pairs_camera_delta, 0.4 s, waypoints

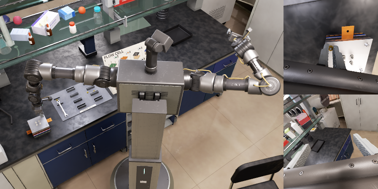R 597 -373 1759, 24 -50 83, 93 37 -4, 110. L -698 141 1989, -4 65 76, 23 74 -63, 12. Base. Camera 1710, 3 -65 -76

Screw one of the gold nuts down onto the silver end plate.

R: position x=+0 y=+0 z=+0 | L: position x=+1 y=+0 z=+0 rotation rx=+1.2 ry=-23.5 rz=-27.5 grip=+15 | base forward=+0 left=+0 turn_left=+0.0
